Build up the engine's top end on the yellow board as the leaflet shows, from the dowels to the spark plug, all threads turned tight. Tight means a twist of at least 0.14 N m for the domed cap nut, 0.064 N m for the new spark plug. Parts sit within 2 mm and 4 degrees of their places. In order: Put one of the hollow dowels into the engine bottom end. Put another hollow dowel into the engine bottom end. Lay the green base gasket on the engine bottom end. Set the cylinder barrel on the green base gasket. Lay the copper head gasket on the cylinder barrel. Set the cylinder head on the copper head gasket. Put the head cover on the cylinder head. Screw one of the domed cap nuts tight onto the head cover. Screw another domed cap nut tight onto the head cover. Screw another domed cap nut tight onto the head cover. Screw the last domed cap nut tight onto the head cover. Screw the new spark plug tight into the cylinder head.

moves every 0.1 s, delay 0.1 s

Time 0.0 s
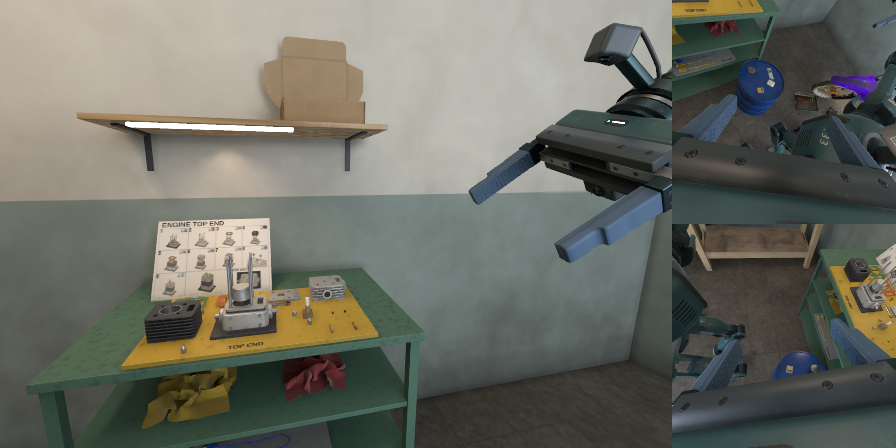C510 R541513321422562504482471594110e617537284 L443515264554561558582476448110e365539229 E489510

hold
E498510
E493535
E487568
E482594
E480603
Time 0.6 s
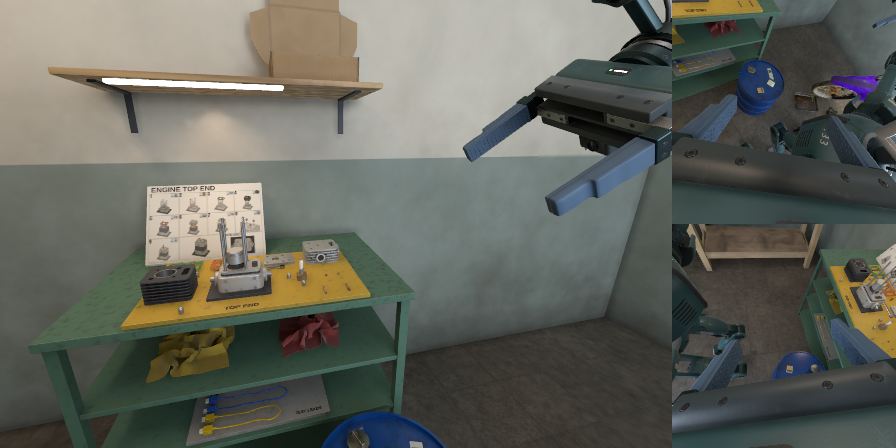C519 R538509322422562501479471593110e615533288 L442511262552561560584476451110e365535224 E487519

E482591
E488561
hold
hold
hold
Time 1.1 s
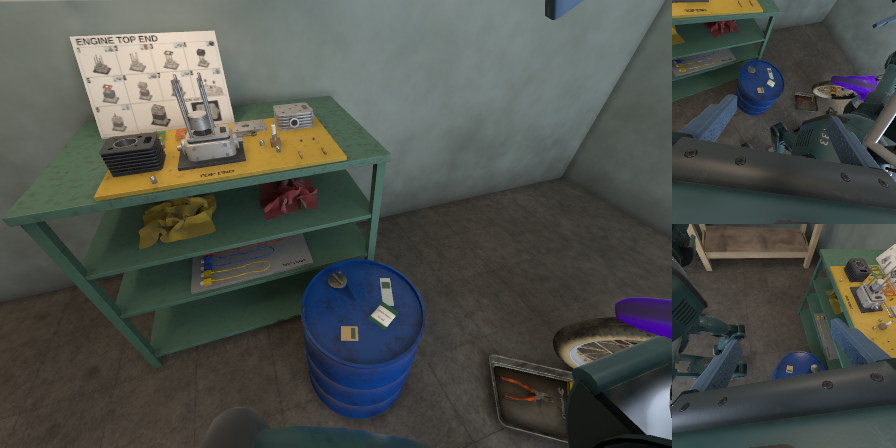C541 R531501327422562495472471592110e610525299 L440503259548561563587476458110e366527216 E483541

hold
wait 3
R500496500e500496500 L500496500e500496500
R500490500e500490500 L500490500e500490500
R500482500e500483500 L500482500e500483500
R500476500e498478501 L500477500e501477503
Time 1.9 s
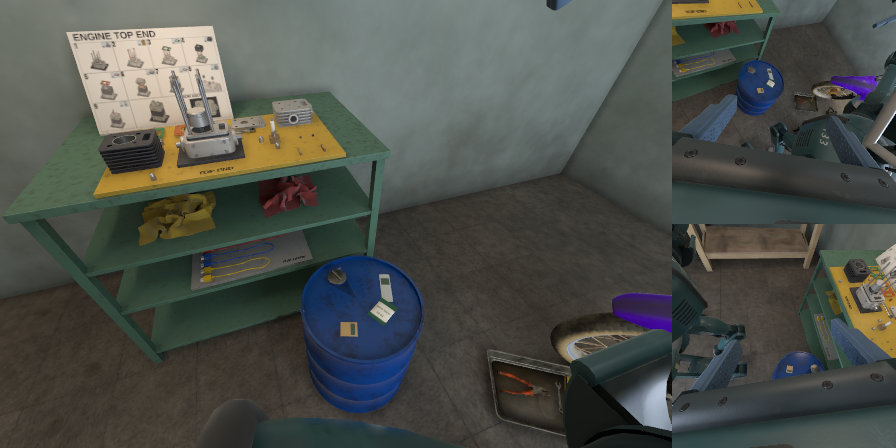C541 R530501327422562495472471592110e610524299 L440503259548561563587476458110e366526216 E483541

R500474500e498477502 L500474500e501476506
R500478500e499479501 L500477500e500478503
R500480500e501480500 L500480500e500480499
R500480500e501479500 L500480500e500479499
R500478500e500478500 L500478500e500478499
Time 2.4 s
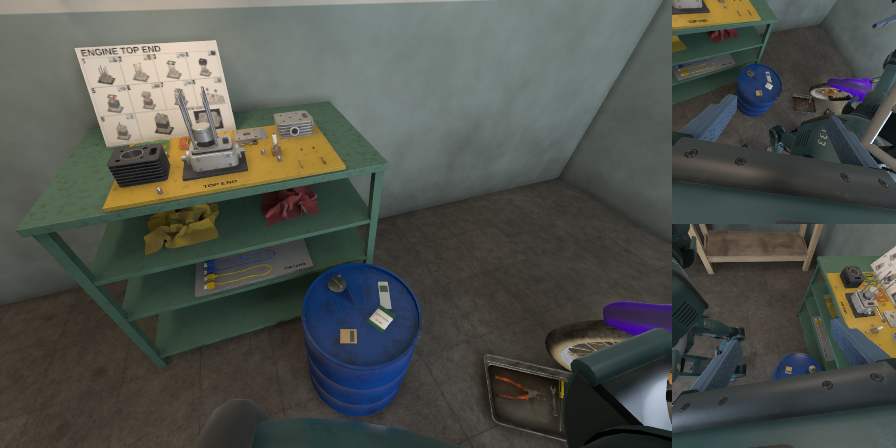C541 R530499327422562495472471591110e609523300 L440501259548561563587476458110e366525217 E483541

R500479500e500479500 L500479500e500479500
R500480500e500480500 L500480500e500480500
R500480500e501480500 L500480500e500480500
R500483500e503481498 L500483500e499482495
R500490500e503487497 L500490500e499488493
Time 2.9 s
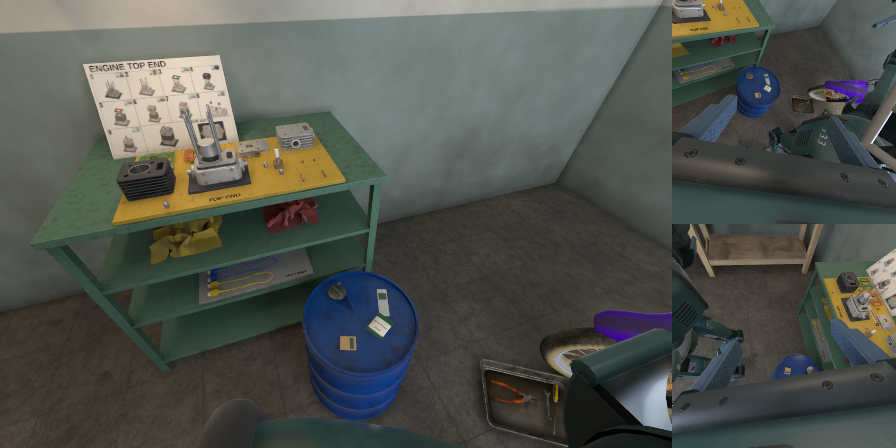C541 R530499327422562495471471591110e610524300 L440501259548561563587476458110e366525217 E483541

hold
hold
hold
hold
hold
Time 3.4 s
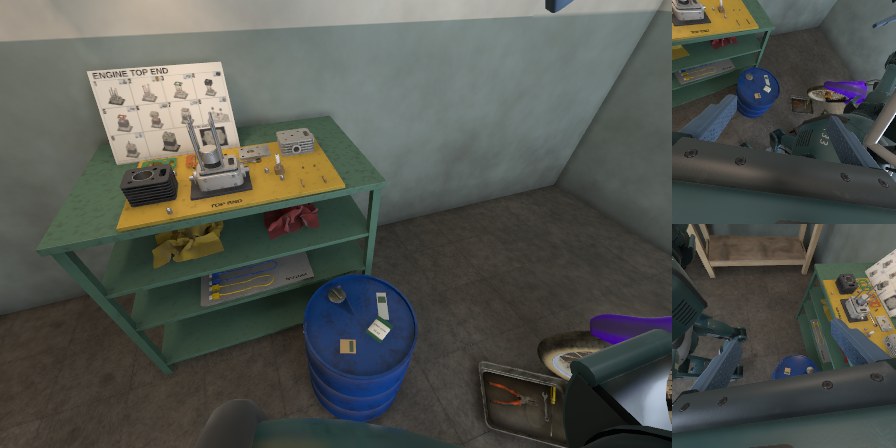C541 R530501327422562495472471592110e610524299 L440503259548561563587476458110e366527216 E483541

B502501501
B508504503
B518509506
B528514509
B536519513
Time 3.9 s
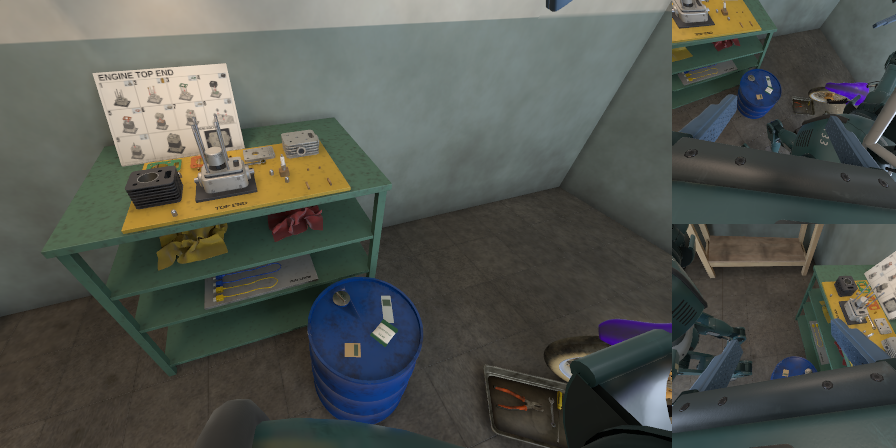C541 R530501327422562495472471591110e611524298 L440503259547561564587476458110e367527215 E483541

B544522516
B550526518
B555528519
B559531520
B561532522
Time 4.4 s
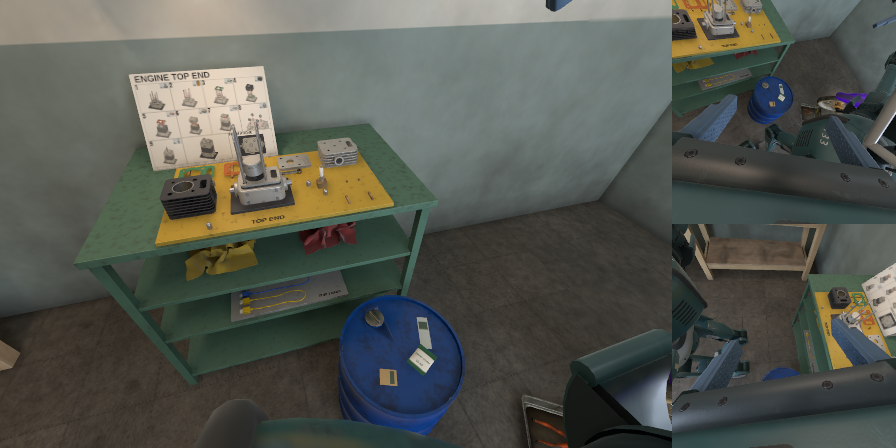C541 R530501327422562495472471591110e613524296 L440503259547561564587476458110e368526214 E483541

B562533522
B561532522
B559531521
B555528520
B550526518
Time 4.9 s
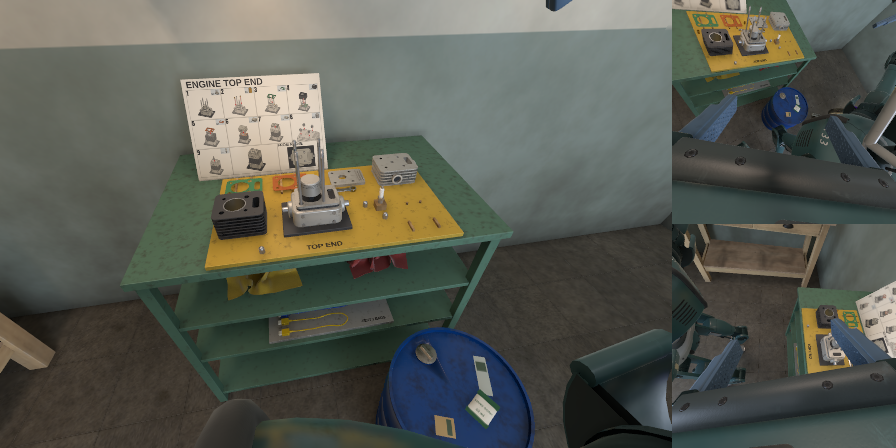C541 R530501327422562495471472592110e613524296 L440503259548561563587476458110e369526214 E483541

B544523516
B537519513
B529514510
B520509507
B510505503
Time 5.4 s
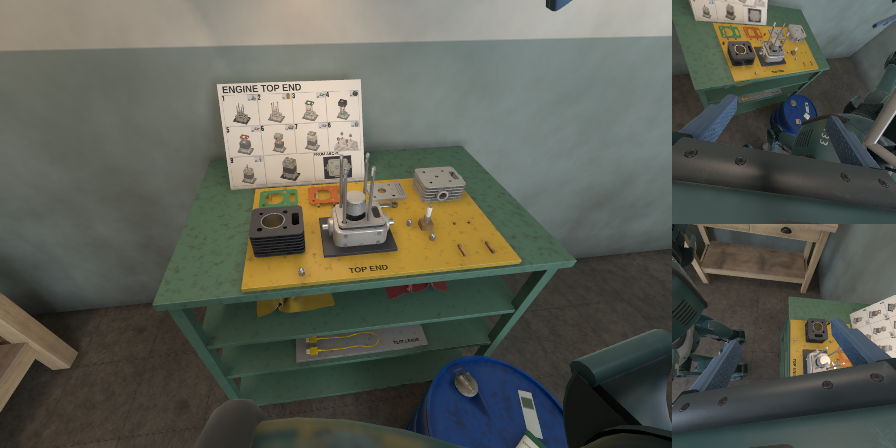C541 R530501327422563495471472592110e612524298 L440503259548561563587475458110e367526215 E483541

B507501502
B515499505
B530499510
B545500513
B555500516
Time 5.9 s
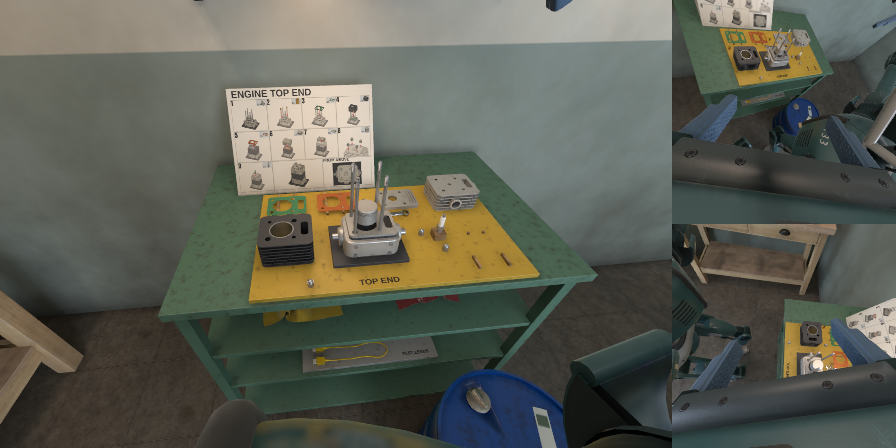C541 R530501327422562496472471591110e611524297 L440503259547561564587476458110e366527215 E483541

B559499518
B558499518
B551499515
B540499512
B525500508
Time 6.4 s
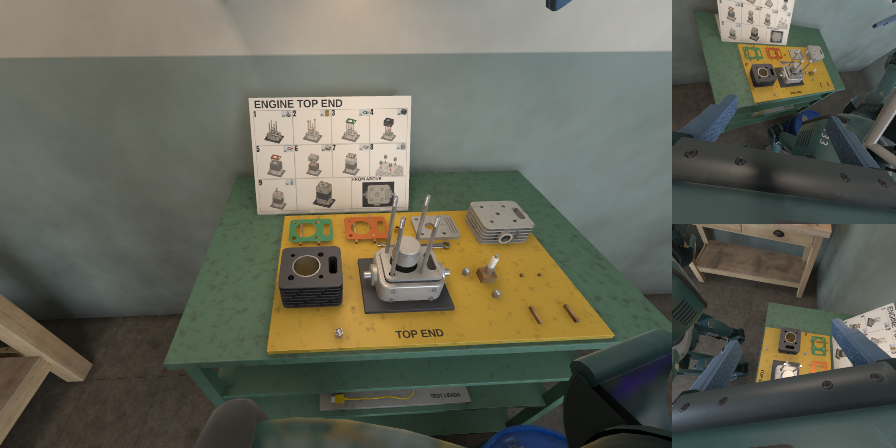C541 R530501327422562495471472592110e611524296 L440503259548561563587475458110e367526214 E483541

B510500503
hold
hold
hold
hold
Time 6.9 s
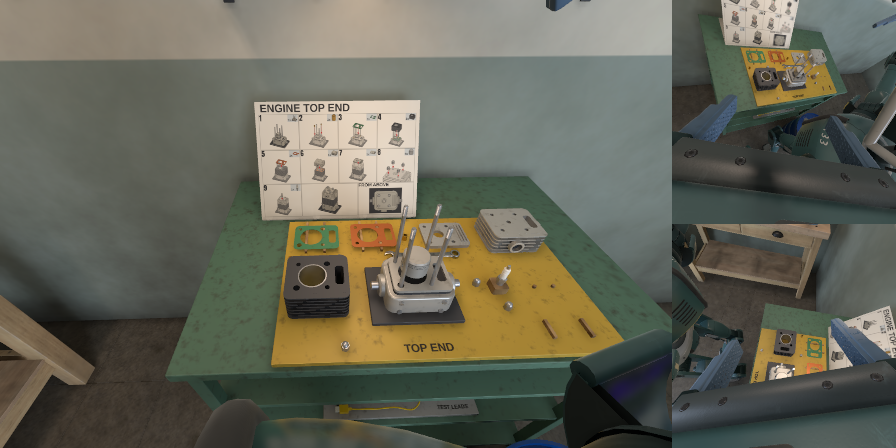C541 R530501327422562495472471591110e610524299 L440503259548561563587476458110e366527216 E483541

hold
hold
E497500
E479500
E451500
E425500
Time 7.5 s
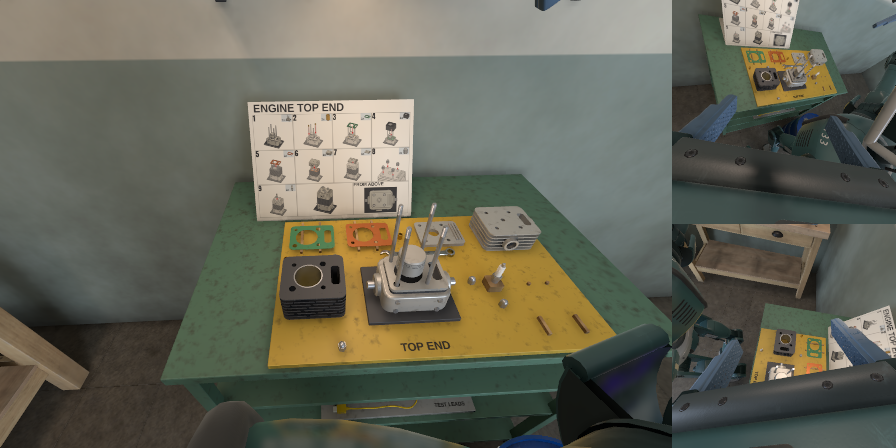C541 R526501328422562492468471590110e607524303 L439503257545561565589476461110e367526210 E481541

E416500
E430500
hold
hold
hold
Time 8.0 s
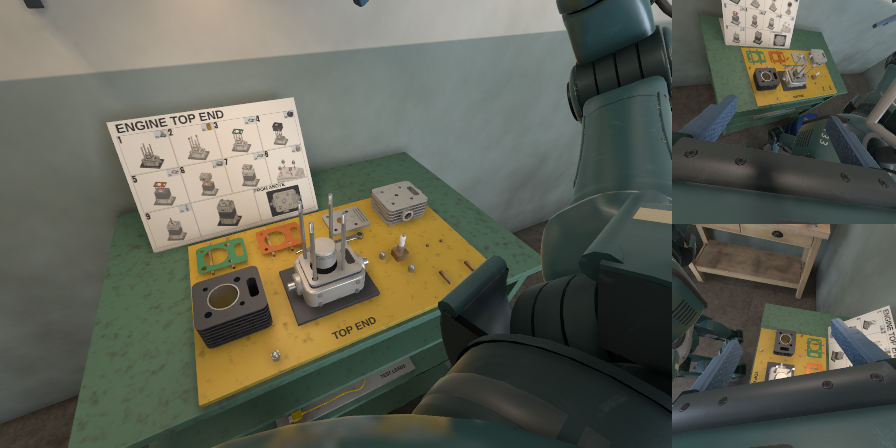C541 R491501332430562466439471574110e576524336 L433503235520561577597476494110e381526167 E461541

hold
hold
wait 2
R498510508499502499460 L499503513500503501460
R496521517499503498460 L498508527500506502460
R495534523498504498460 L497518539499508502460
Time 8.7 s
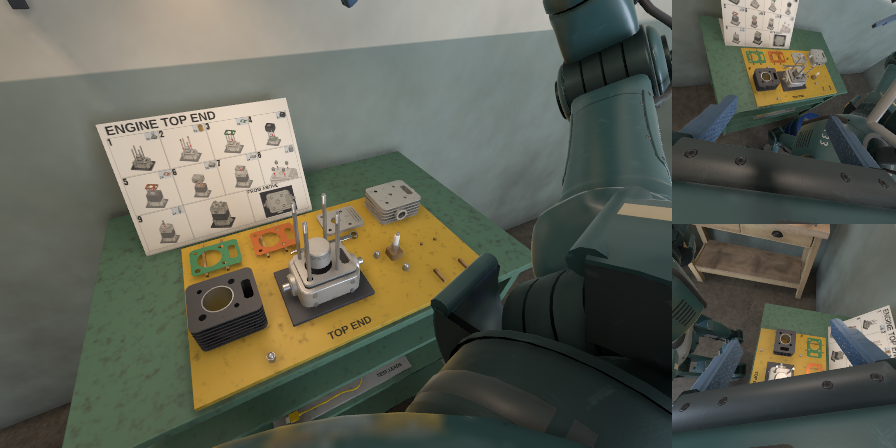C541 R489502333430563466439472574105e574525337 L433503236520561577597476494107e381527167 E460541

R495542524497505498460 L497526544499509502460
R495547523497506497460 L497530545500510503460
R495547523498506497460 L497531544501511503460
R495548523498505497465 L497533544501511503500
R495548523497505498500 L497534543500510503500
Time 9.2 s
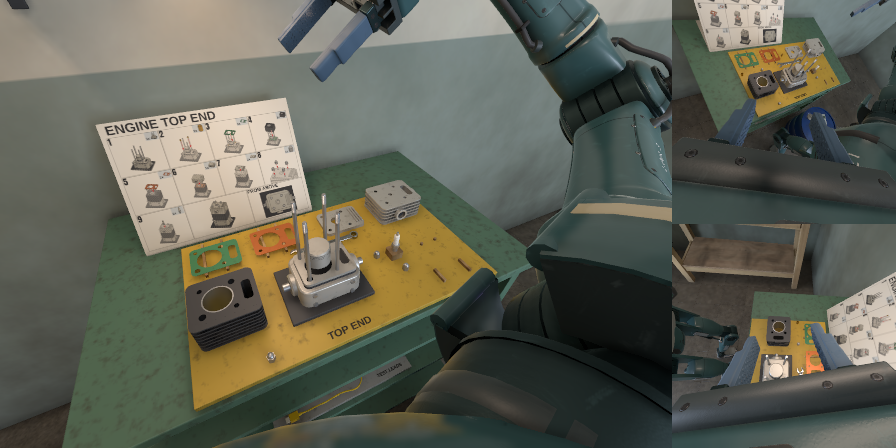C541 R487524345430564469445478580060e580533336 L431516257530563572595480477062e377531177 E460541

R495548522497506498500 L497534543500510503500
R495547522497506497500 L497534543501510503500
R495547521497505497500 L497534543501510503500e497515528
R495548522498505498500 L496535542501510503500
R496548522498506498500 L496535542501510504500
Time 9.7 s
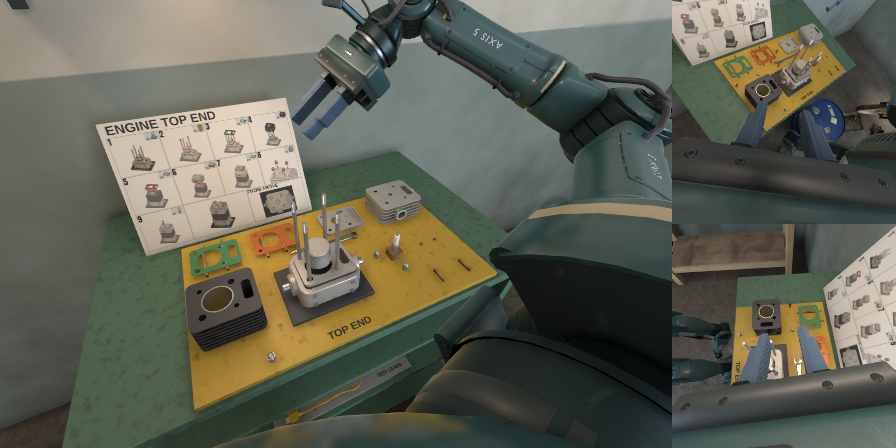C541 R484549356430566472452485586034e582539334 L429534280540565565590485459040e374540192 E460541

R496548521497506498500 L497535542501510503500
R495548520497506498500e495505504 L497535541501510503500
R495548521497506498500e492506506 L496536541501510503500
R495547520497506498500e490508506 L496536541501510503500
R496549520497506498500e487510508 L497537541501510503500
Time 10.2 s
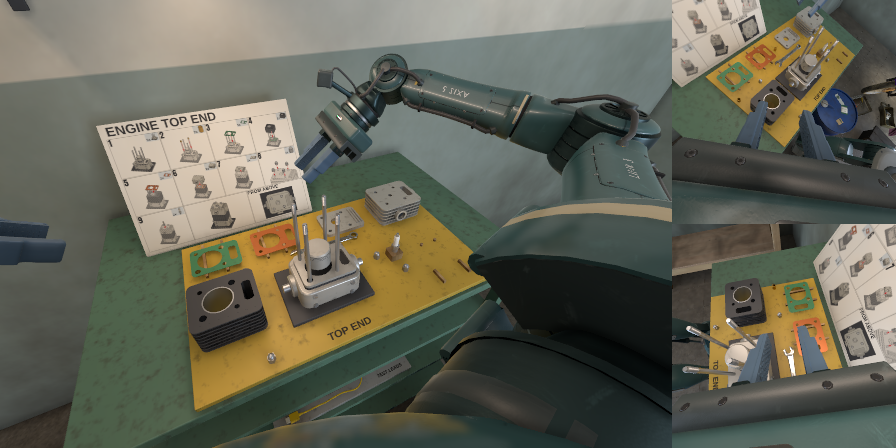C541 R481575367430567476460491591034e580543336 L427553302548566558581491443040e375550209 E460541

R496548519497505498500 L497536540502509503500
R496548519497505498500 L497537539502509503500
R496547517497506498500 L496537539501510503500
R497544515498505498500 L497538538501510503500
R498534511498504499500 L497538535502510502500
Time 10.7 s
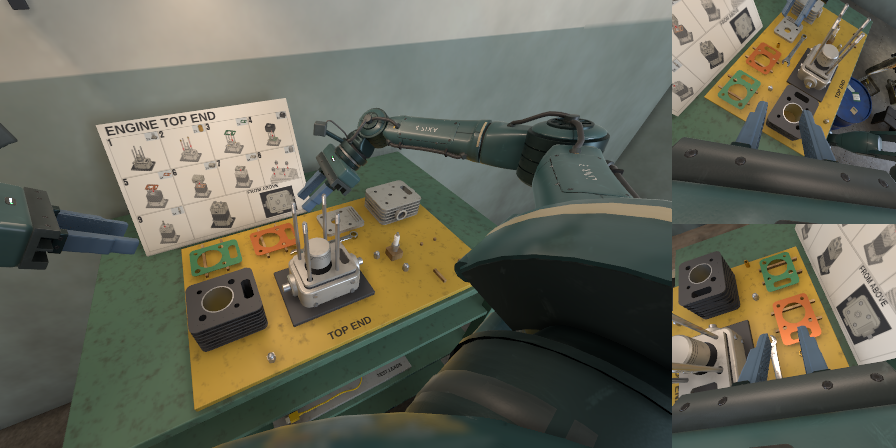C541 R479600377430568479469498595034e573549340 L425572323555568549570496428040e382558227 E460541

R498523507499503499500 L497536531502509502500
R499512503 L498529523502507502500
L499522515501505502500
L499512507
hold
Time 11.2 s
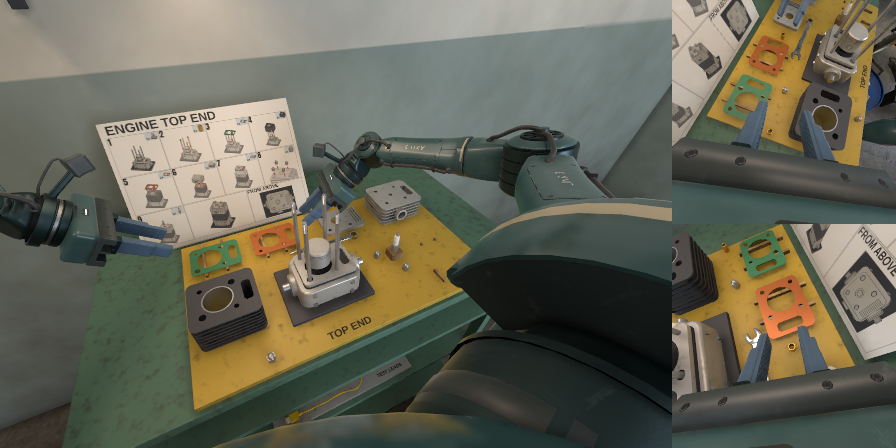C541 R478611380430569480473501596034e569553341 L424590337559569542558500419040e392563241 E460541

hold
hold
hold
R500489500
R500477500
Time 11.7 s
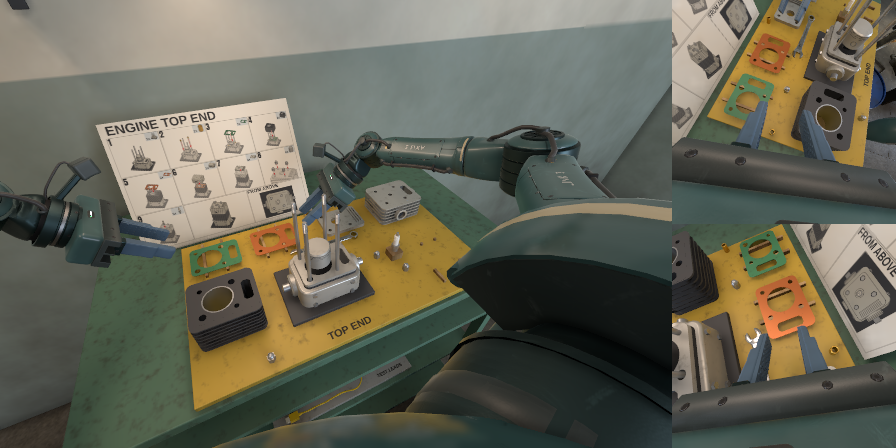C541 R478611380430569480473500596034e569553341 L424590338559569542558500418040e392563241 E460541

R500467500
R500465500
R500470500
R500480500
R500490500
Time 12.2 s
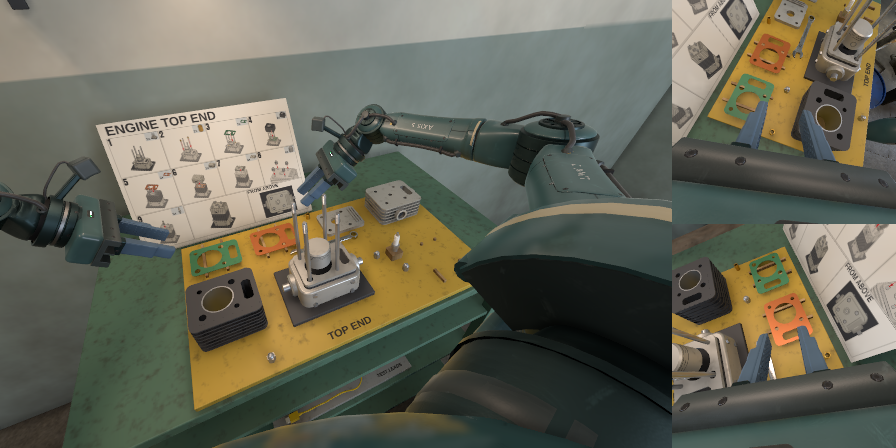C541 R478596380430569481474500596034e571548340 L424590338559569542558500418040e392563241 E460541

hold
hold
hold
R500500509499504500500e497496502
R500502519499509500500
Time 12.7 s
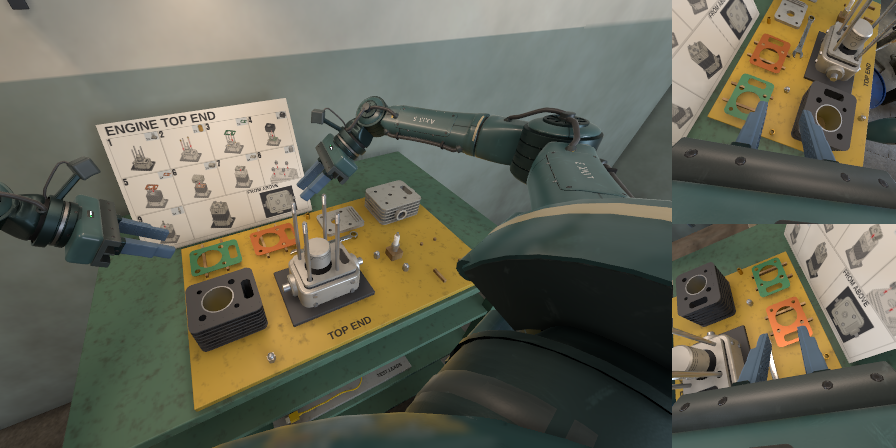C541 R478594381430569481474501597034e572548340 L424590338559569542558500419040e392563241 E460541

R499512528500513501500
R500525530500515500500
R500533528500516500500
R500533523500515500500
R500528516500512501500
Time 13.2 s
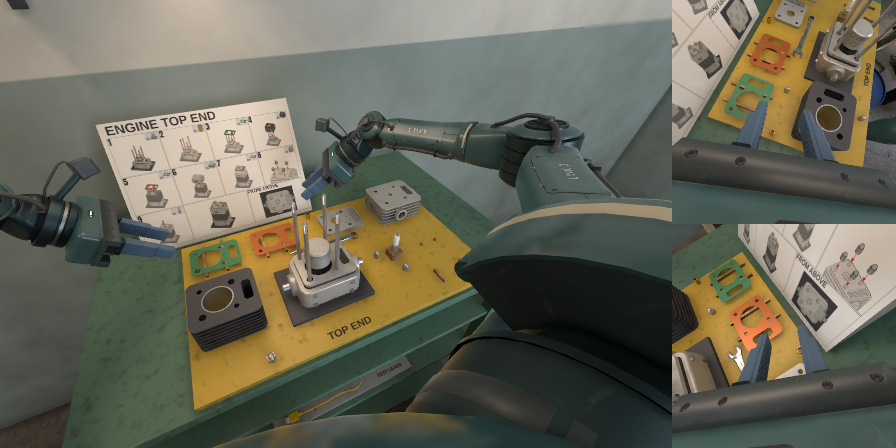C541 R478604394427569498498502600034e568550342 L424590338559569542558500419040e392563241 E460541

R501520510500508500500
R500510504500504500500
R500503501
hold
hold
hold
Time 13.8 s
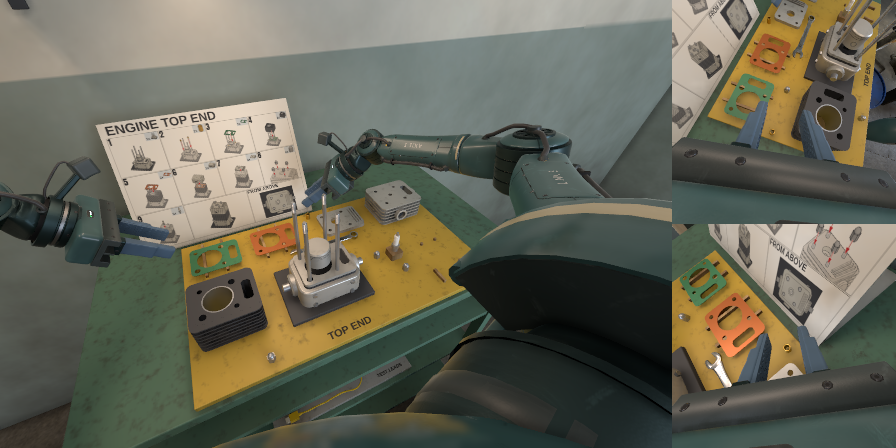C541 R478611398427568505508502600034e567553342 L424590338559569542558500419040e392563241 E460541

R499510499501500500493
R498520497
R499522497
R499517499
R499514499
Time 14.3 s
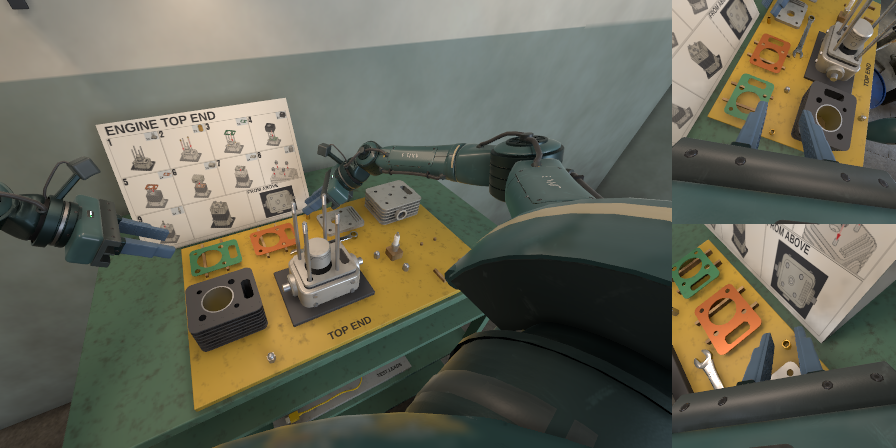C541 R478618397427568506509501600027e566555342 L424590338559569542558500419040e392563241 E460541

R500513500
R501507501
R500503500
hold
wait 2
R499499499500500500473
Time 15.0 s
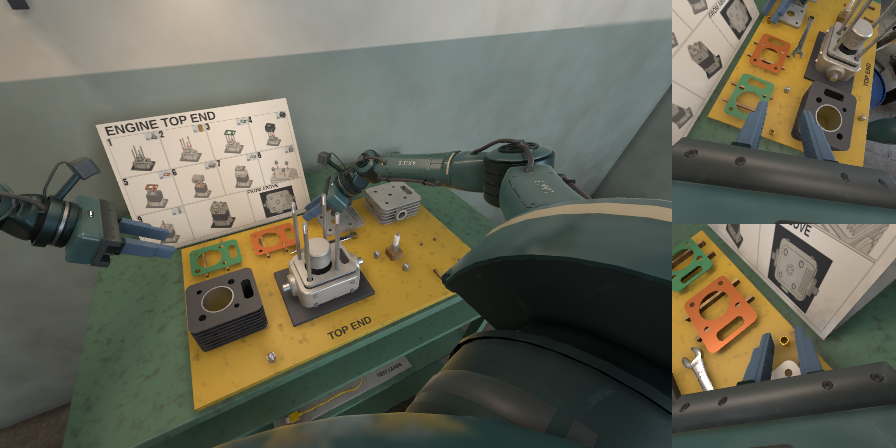C541 R478623397427568506508501600027e564558342 L424590338559569542558500419040e392563241 E460541

hold
hold
hold
hold
hold
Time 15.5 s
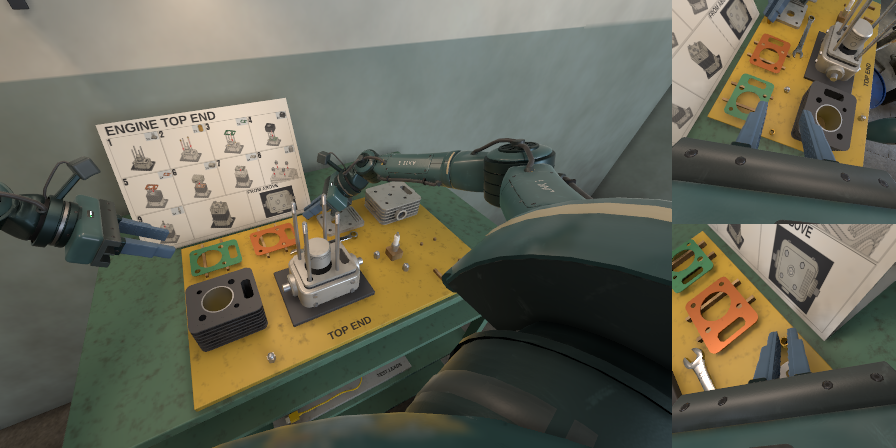C541 R477622397427568506508501600010e564558342 L424590338559569542558500419040e392563241 E460541

R500499500
R500493500
R500486499500498500500
R501478496500493500500
R502472491500488500500
R504465484500483500500
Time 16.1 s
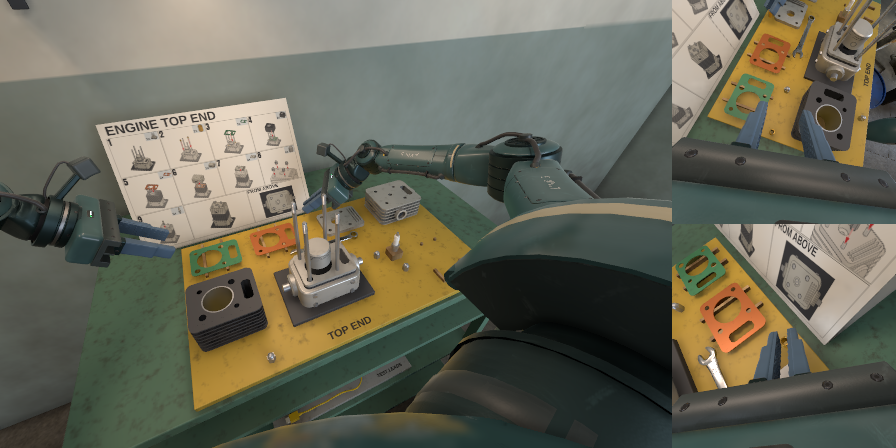C541 R478614395427568499499501600010e566555342 L424590338559569542558500419040e392563241 E460541

R505460478500479500500
R507458472500476500500e504483501
R508457468500475500500
R510458466499475500500
R511460465499475500500
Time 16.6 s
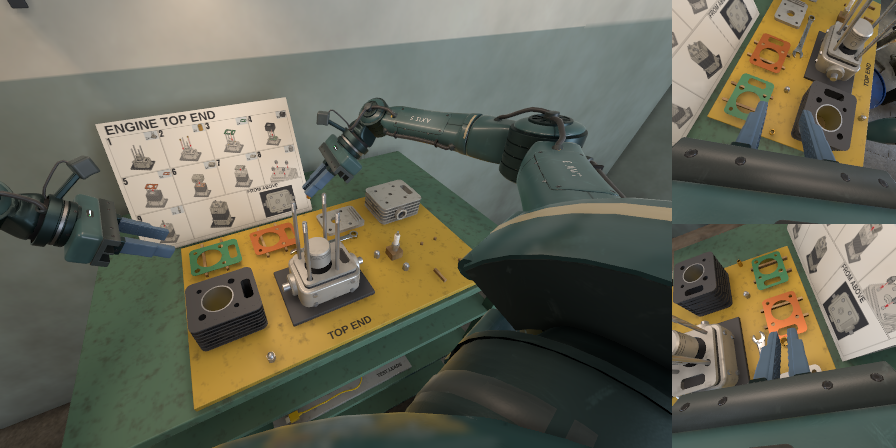C541 R481594382432568473463500593010e568548342 L424590338559569542558500418040e392563241 E460541

R511461464500475500500
R511462463500475500500
R512463462499475500500
R513466462499476500500
R512472464500478500500
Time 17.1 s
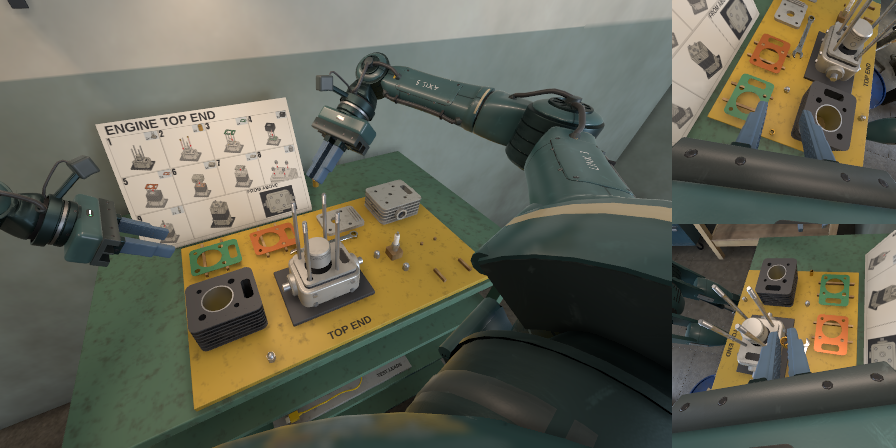C541 R488572361453568444424500565010e569542341 L424590338559569542558500418040e392563241 E460541

R511480468500481500500
R508490476499485500500
R505498484499490500500
R502501492
hold
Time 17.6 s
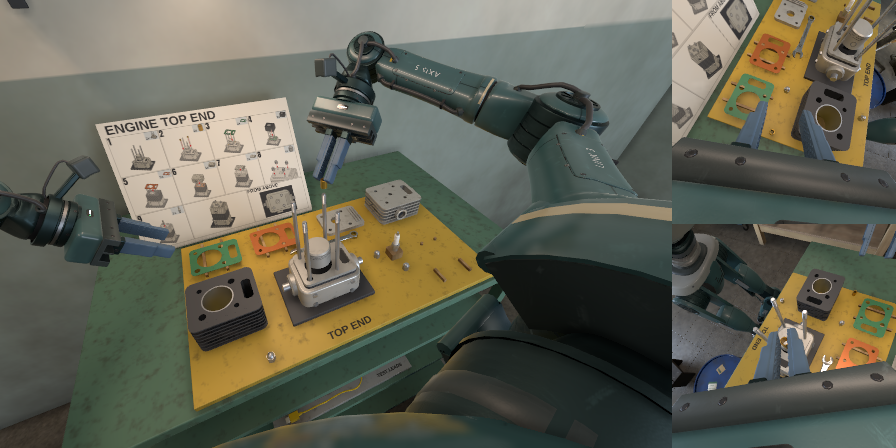C541 R492567350467568434411500545010e570541341 L424590338559569542558500418040e392563241 E460541

R500500500500500500500
hold
R500501500
R499504500
R499507501
R499508501
R499507500
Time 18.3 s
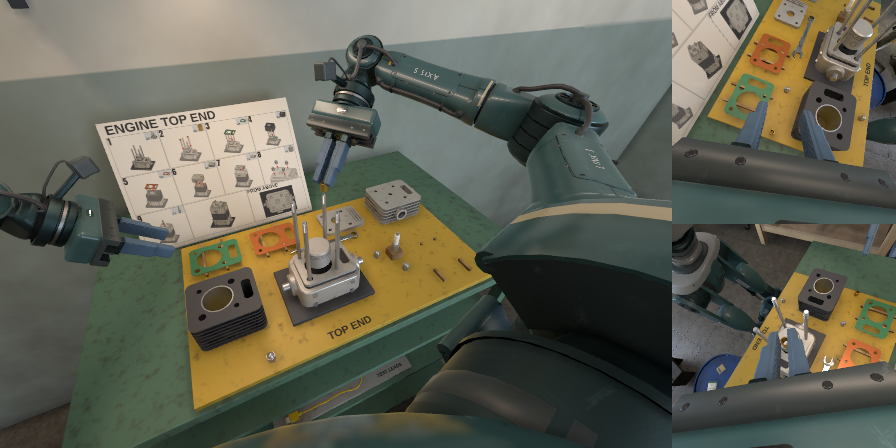C541 R492568350467568434411500545010e570542341 L424590338559569542558500419040e392563241 E460541

R500506500
R500505500
R500504500
hold
hold
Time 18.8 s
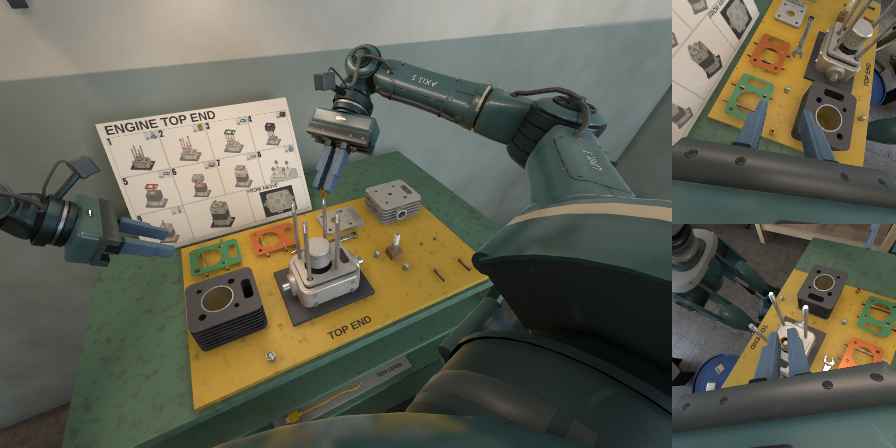C541 R492571350467568434411500545010e570542341 L424590338559569542558500419040e392563241 E460541

hold
R500510500
R500521500
R500529500e499504501
R500531501
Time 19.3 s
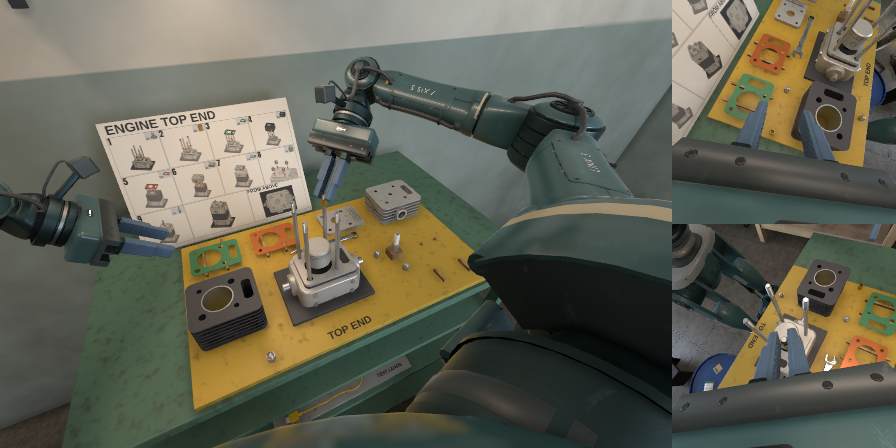C541 R492577350467568434411500545010e570544341 L424590338559569542558500419040e392563241 E460541

R500533500
R500533500
R500533501
R500532501
R500529500
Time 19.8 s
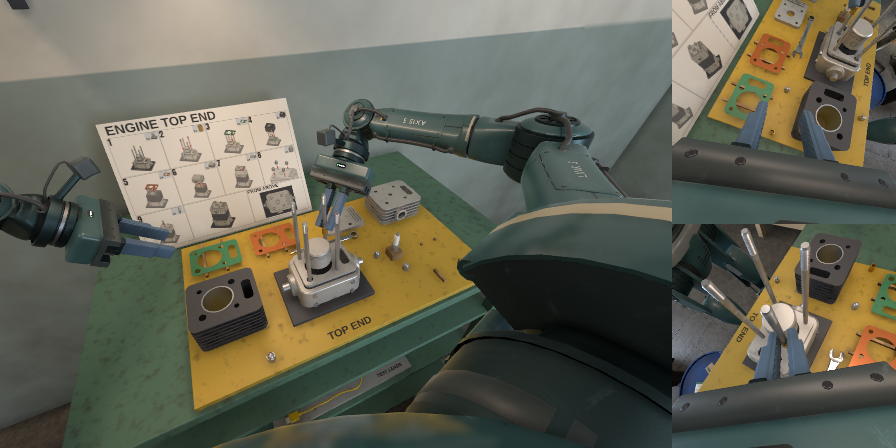C541 R492595350467568434411500545010e570548341 L424590338559569542558500419040e392563241 E460541

R500524500
R500518500
R500512500
R500509500
R500508500
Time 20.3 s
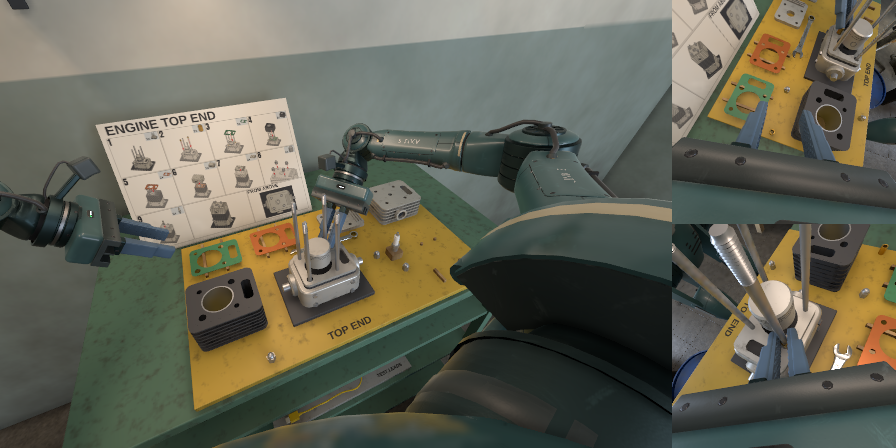C541 R492605350467568434411500545010e568552341 L424590338559569542558500419040e392563241 E460541

R500505500
R500502500500500500511
hold
hold
hold
